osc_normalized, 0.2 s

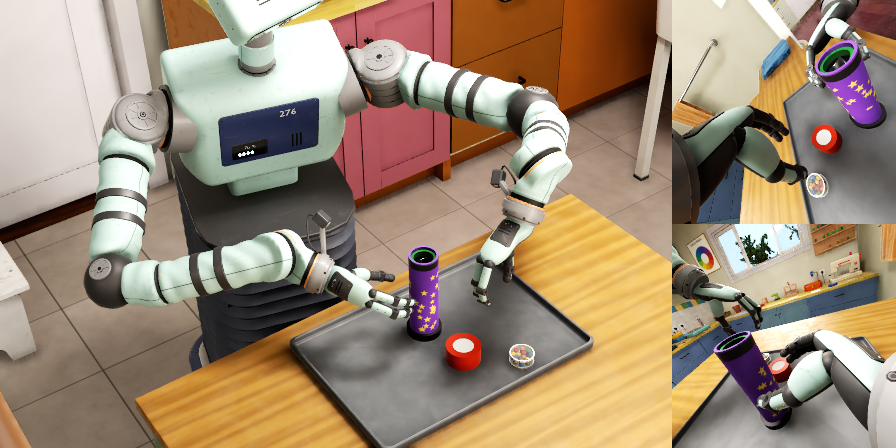R 569 92 109, -8 90 -43, 100 9 1, 60, tips 13 3 105, 18 75 105, 3 75 106. L 651 221 145, 3 1 -100, -51 86 -1, 49, tips 12 -9 105, 18 -70 106, 3 -70 105. Base. Camera 1823 -345 1270, -77 21 -61, 30 95 -6

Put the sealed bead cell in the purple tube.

[0.000, 0.000, 0.000, 0.000, 0.000, 0.000, -0.50, 0.000, 0.000, 0.000, 0.000, 0.000, 0.000, 0.000, 0.000, 0.000, 0.122, 0.113, -0.221, -0.015, 0.028, -0.121, -0.22, 0.000, 0.000, 0.000, 0.000, 0.000, 0.000, 0.000, 0.000, 0.000, 0.000, 0.000, 0.000]
